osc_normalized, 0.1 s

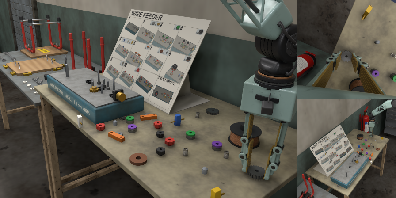R 943 -320 849, 0 0 -100, -29 96 0, 44. Base. Camera 309 -644 1308, 57 73 -38, 79 -61 1

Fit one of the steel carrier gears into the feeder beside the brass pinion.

[-0.005, 0.043, 0.101, 0.001, 0.000, 0.028, 0.61, 0.000, 0.000, 0.000]
